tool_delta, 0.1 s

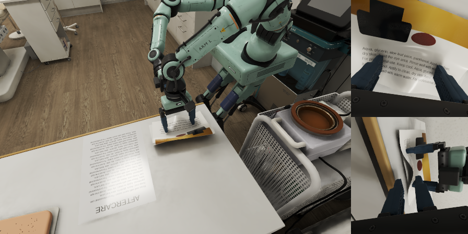R -30 487 535, 30 32 -90, 10 -95 -31, 24. L -3 512 428, 6 99 -15, -95 1 -32, 94. Camera 1308, -2 74 67, 100 3 0

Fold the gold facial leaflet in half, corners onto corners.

R499500501500500500500 L553495520499501500500
